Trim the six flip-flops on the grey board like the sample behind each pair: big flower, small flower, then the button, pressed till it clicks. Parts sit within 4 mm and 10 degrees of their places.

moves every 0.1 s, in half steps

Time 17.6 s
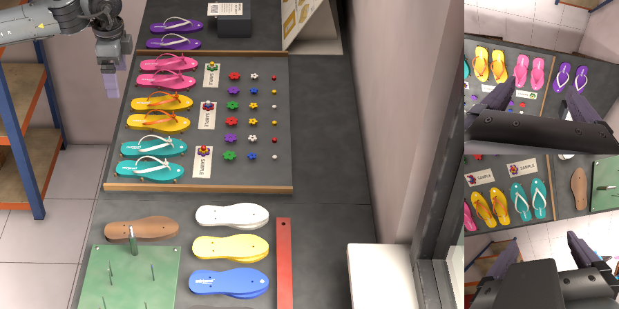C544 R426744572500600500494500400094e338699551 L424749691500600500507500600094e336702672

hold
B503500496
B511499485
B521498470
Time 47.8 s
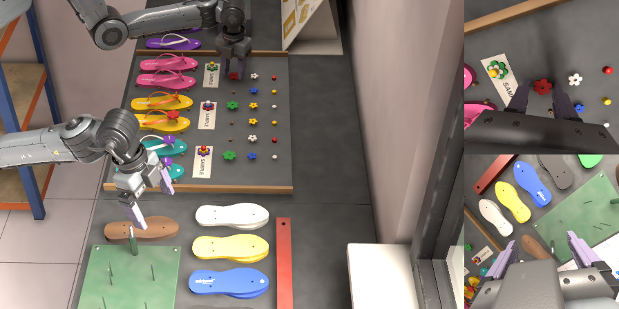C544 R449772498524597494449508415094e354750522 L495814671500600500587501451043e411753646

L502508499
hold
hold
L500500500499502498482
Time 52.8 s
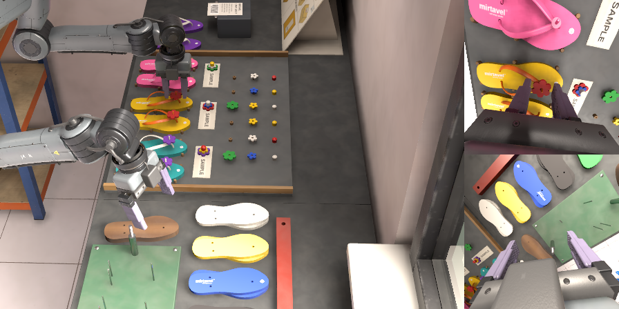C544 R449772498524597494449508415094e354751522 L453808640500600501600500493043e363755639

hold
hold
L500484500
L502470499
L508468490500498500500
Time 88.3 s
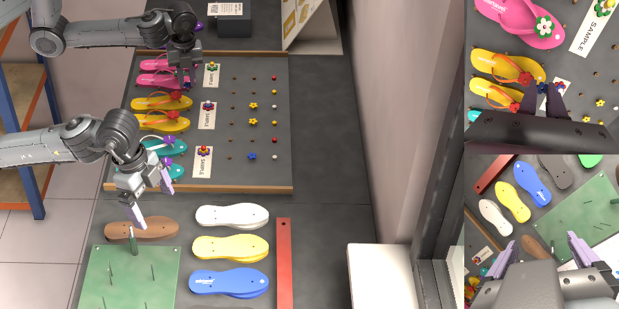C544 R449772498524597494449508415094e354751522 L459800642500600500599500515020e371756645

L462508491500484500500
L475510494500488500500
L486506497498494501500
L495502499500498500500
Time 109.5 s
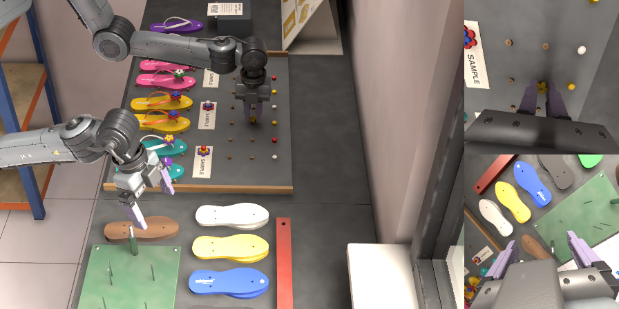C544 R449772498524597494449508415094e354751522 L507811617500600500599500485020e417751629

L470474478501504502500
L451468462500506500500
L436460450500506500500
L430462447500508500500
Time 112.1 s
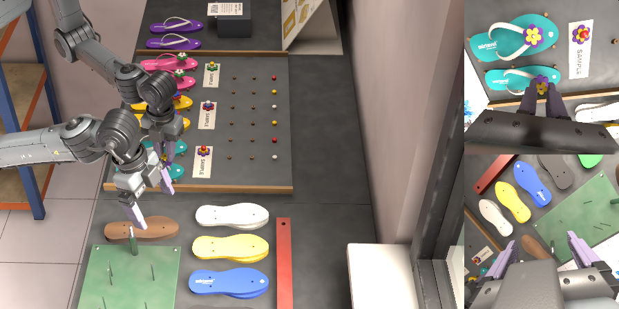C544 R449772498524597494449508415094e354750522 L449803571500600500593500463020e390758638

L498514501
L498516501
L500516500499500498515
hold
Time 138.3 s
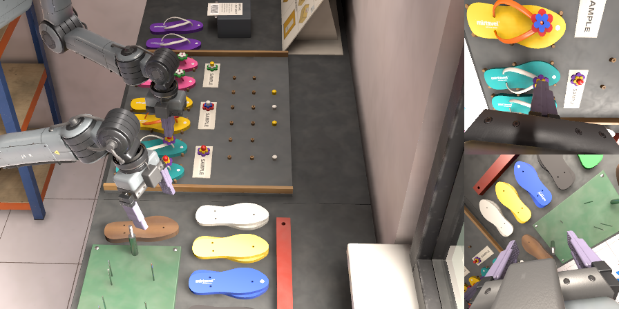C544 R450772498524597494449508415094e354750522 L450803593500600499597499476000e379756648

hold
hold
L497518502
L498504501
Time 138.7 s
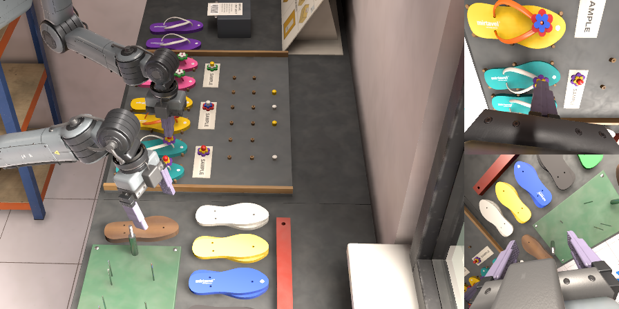C544 R450772498524597494449508415094e354750522 L450803593500600500597500476000e380757648

L498494501
L502486499
L518482496
L538486493500500500527
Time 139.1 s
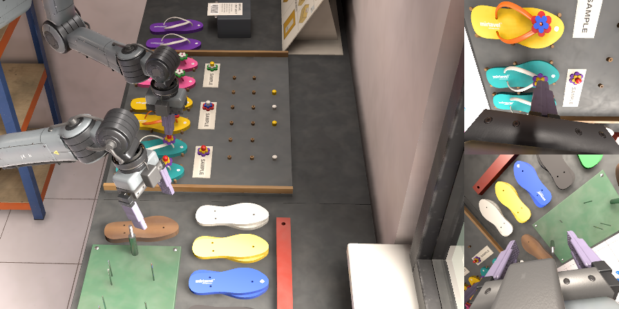C544 R449772498524597494449508415094e354751522 L452800593500600500597500476000e382757648

L563494488
L582500485
L591504484
L588510484
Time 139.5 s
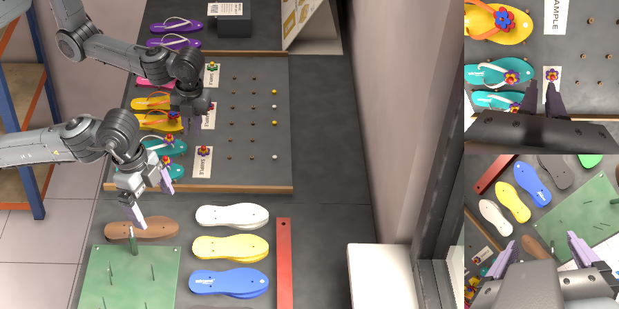C544 R449772498524597494449508415094e354750522 L468800590500600500597500476026e394757637

L587516485
L588518484
L588520484
L589522485
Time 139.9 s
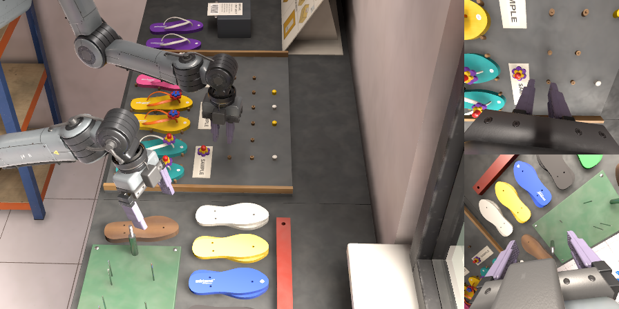C544 R449772498524597494449508415094e354750522 L488804586499600500597501476027e408754626

L589524485
L591522484
L591516484
L588512486
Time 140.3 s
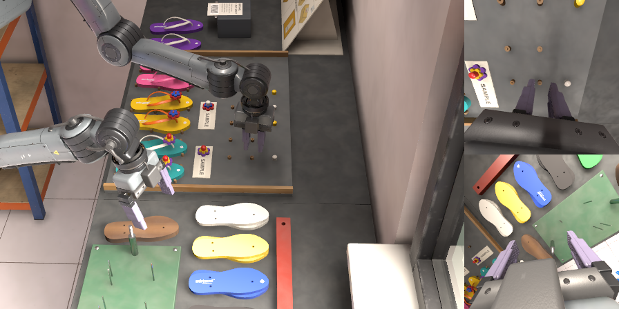C544 R449772498524597494449508415094e354750522 L508809583499600500597501476027e426745616

L569508491
L546504495
L522502498
L509500499
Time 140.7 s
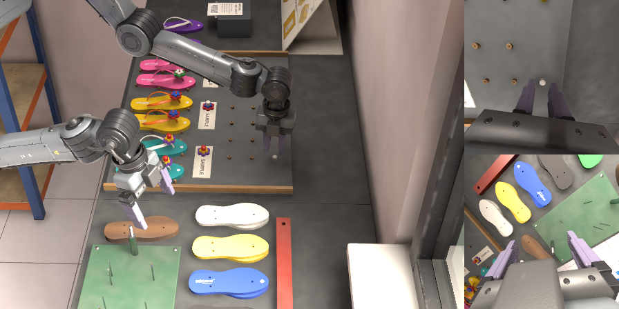C544 R449772498524597494449508415094e354750522 L519810581499600500597501476027e437736612

hold
hold
hold
L500520500
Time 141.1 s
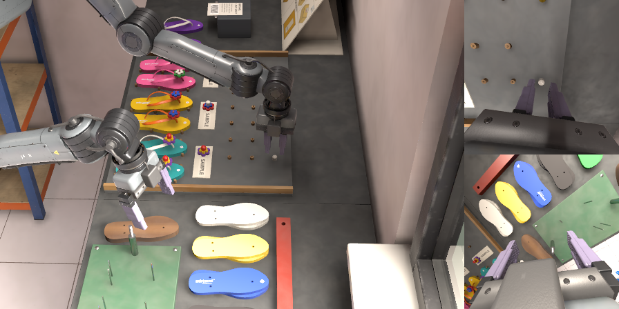C544 R449772498524597494449508415094e354750522 L520810581500600500597500476027e437735612

L500538500
L500532500
L501518502
hold
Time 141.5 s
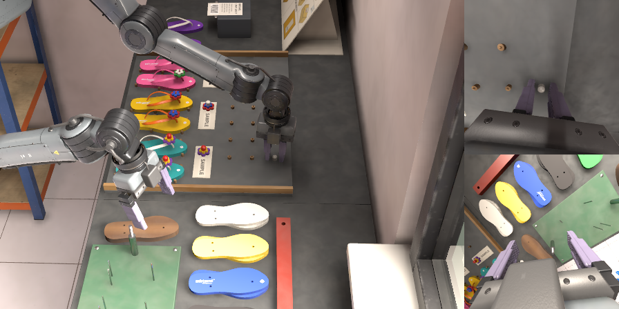C544 R449772498524597494449508415094e354750522 L520817581500600500597500476027e439733611

L500502500
L499500498500500500473
hold
L500500500
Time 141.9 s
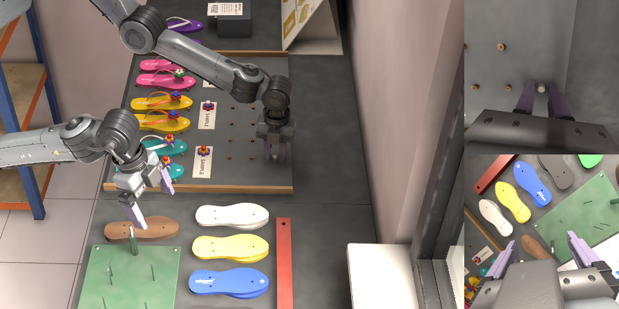C544 R449772498524597494449508415094e354750522 L520817581500600500597500476027e439733611

hold
hold
hold
hold
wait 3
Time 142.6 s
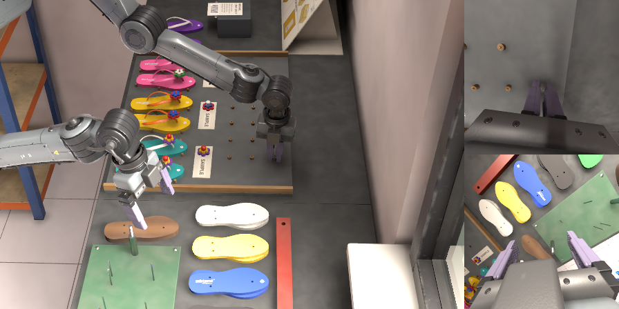C544 R449772498524597494449508415094e354750522 L520817581500600500597500476011e439733611

L500490500
L498478501
L486470508
L471468518
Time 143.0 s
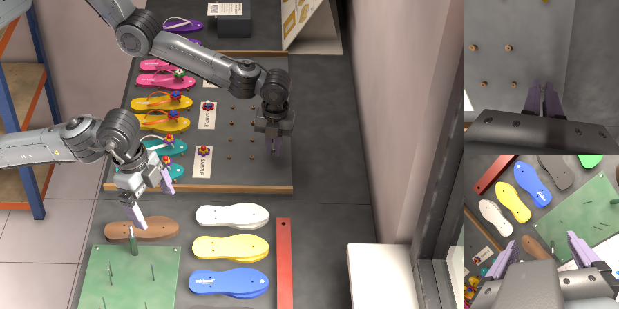C544 R449772498524597494449508415094e354750522 L518811582500600500597500476011e436737613

L449458529
L433448536
L426454540
L428468539
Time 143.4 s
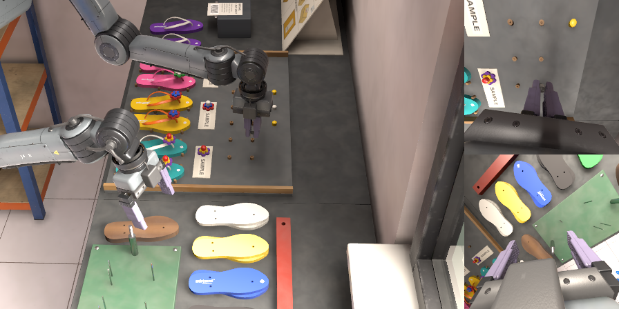C544 R449772498524597494449508415094e354750522 L505802589501600500597499476011e421748622

L428482539
L428494539e437528543
L427502542e437524543
L429502541e434520542
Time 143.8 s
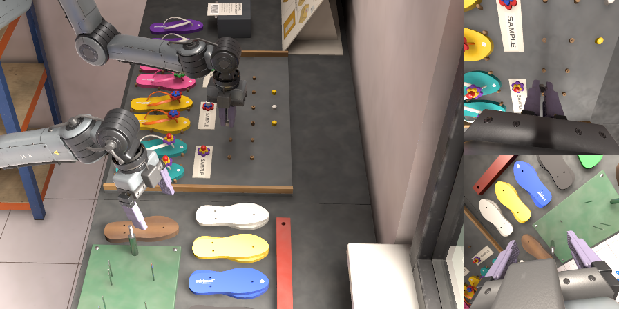C544 R449772498524597494449508415094e354751522 L487800599500600500597500476011e406755631

L429500541e433514541
L431500540e432510539
L430502538e431506537
L428502539e429502537
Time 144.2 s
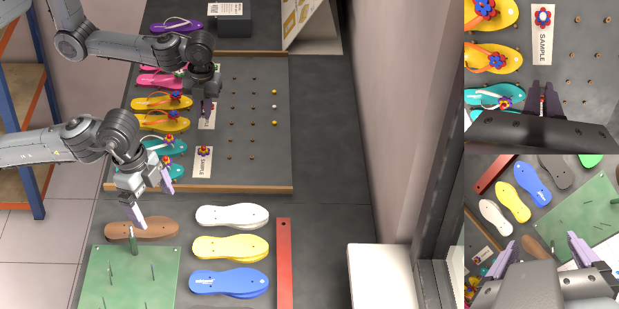C544 R449772498524597494449508415094e354750522 L471799608500600500597500476011e391757640

L428500539e428498535
L431502540e428496532
L439504535e437492527
L449504529e446490519
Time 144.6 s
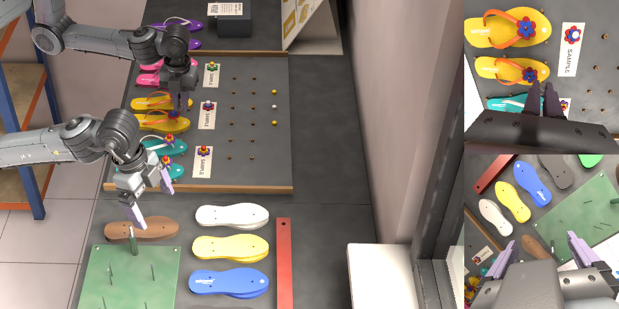C544 R449772498524597494449508415094e354750522 L457800616500600500597500476011e375756647

L465506519e459492513
L476510515e472496508
L486506508
L495502503
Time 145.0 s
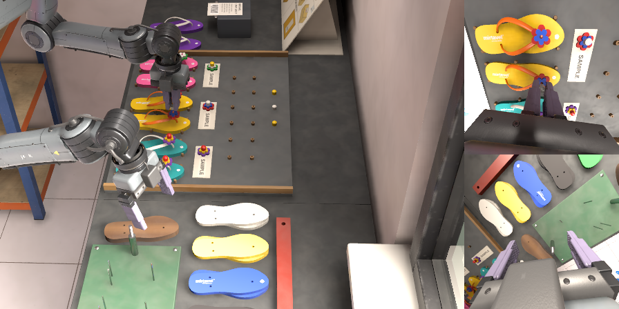C544 R449772498524597494449508415094e354751522 L452801619500600500597500476011e368755649

hold
hold
hold
L500506500
L500512500
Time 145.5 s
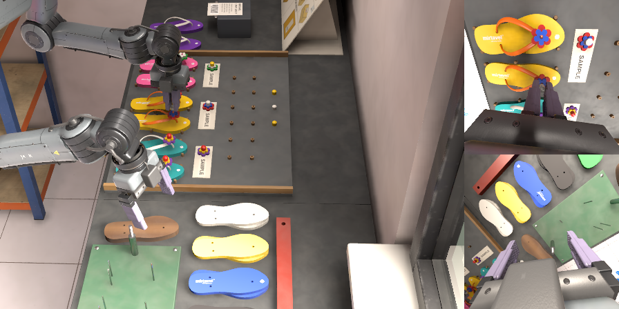C544 R449772498524597494449508415094e354751522 L452802619500600500597500476011e368755648

L499512498
L499510498
L500510500
L500508500
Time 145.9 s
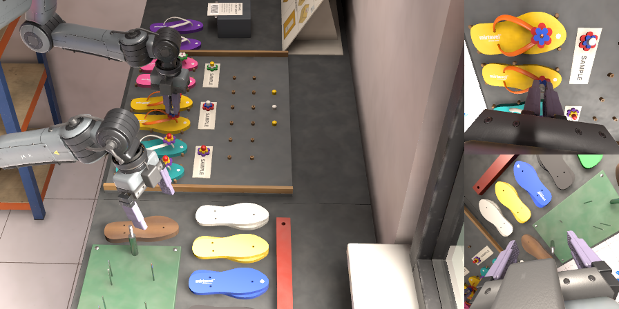C544 R449772498524597494449508415094e354751522 L452805619500600500597500476011e367755648

L500504500
hold
hold
L500502500500500500510
L500502500500500500509
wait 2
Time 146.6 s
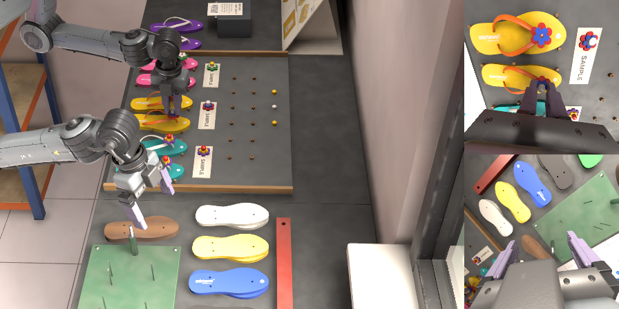C544 R449772498524597494449508415094e354751522 L452805619500600500597500476021e367755647

L500502500
hold
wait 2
L500486500
L500474500
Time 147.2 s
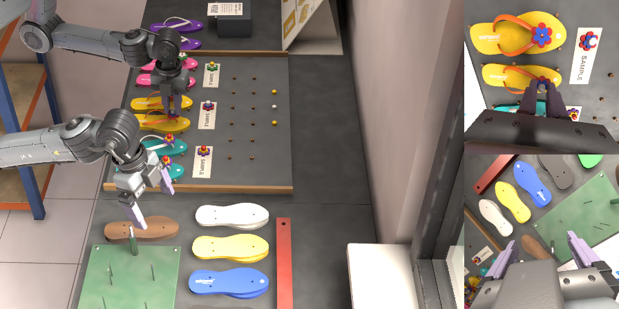C544 R449772498524597494449508415094e354751522 L452805619500600500597500476020e367755648

L501482502
L500496500
hold
L500500500500500500480
L500500500
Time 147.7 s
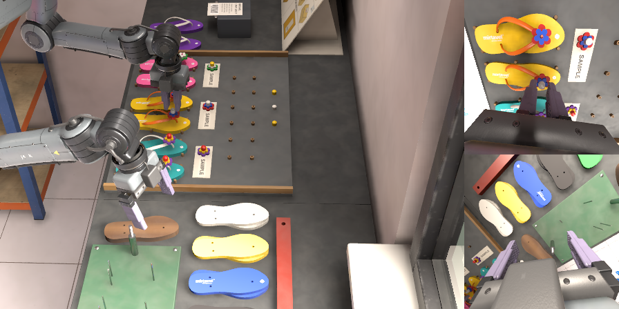C544 R449772498524597494449508415094e354751522 L452801619500600500597500476020e368755648

hold
hold
hold
hold
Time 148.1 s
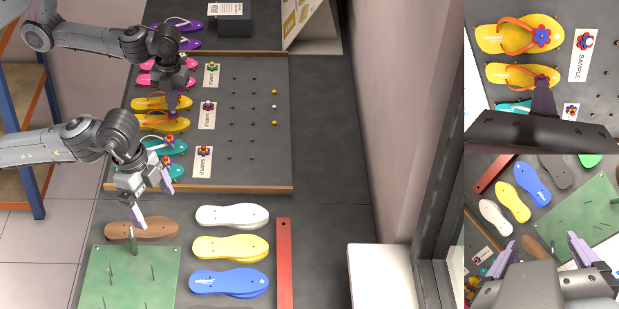C544 R449772498524597494449508415094e354751522 L452802619500600500597500476000e368755648

hold
hold
L500508500
L498518501
L497520499
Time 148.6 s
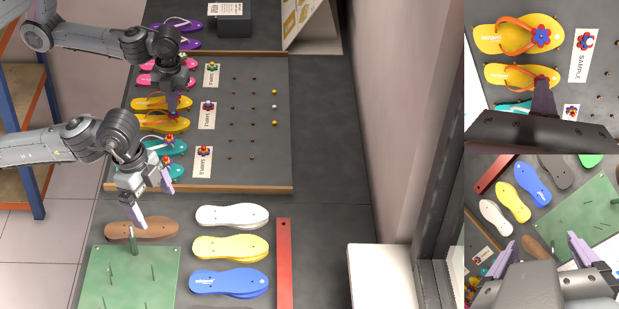C544 R449772498524597494449508415094e354751522 L452802619500600500597500476000e367755648

L496524500
L494528501
L494530501
L494532501
hold
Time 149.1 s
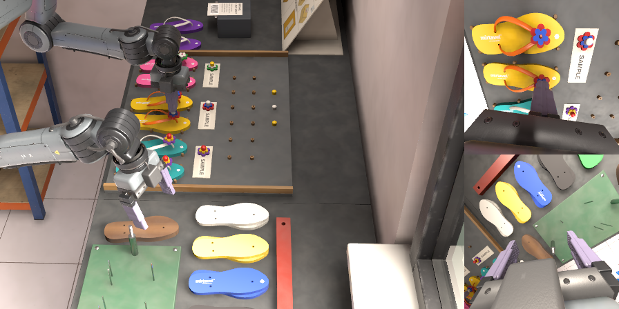C544 R450772498524597494449508415094e354751522 L452803619500600500597499476000e367755647

hold
L496518500
L497504499
L499494498
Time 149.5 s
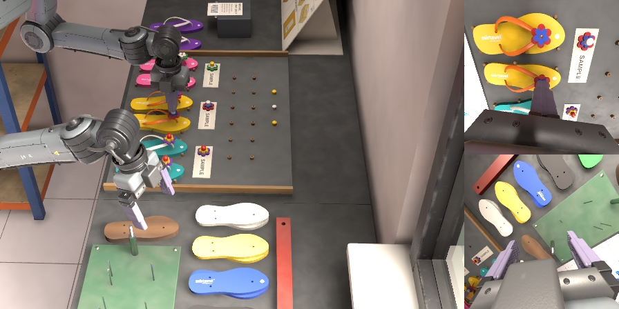C544 R449772498524597494449508415094e354751522 L452802619500600500597500476000e367755648

L503486501
L519482505
L537486508500500500527
L564494513
